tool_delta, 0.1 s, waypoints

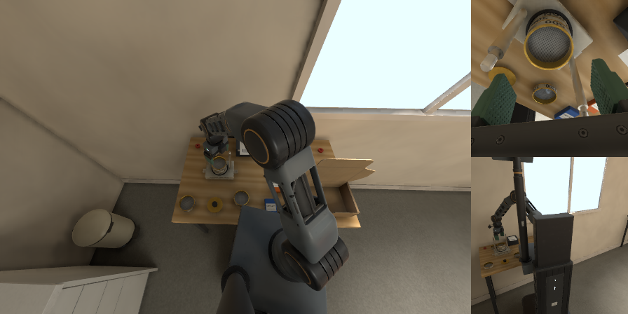R -83 606 401, 0 100 0, 64 0 77, 88. Base. Head 13 58. Camera 782, 0 85 53, 100 0 0

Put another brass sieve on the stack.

R512521465500499499506 B500500500 E498500
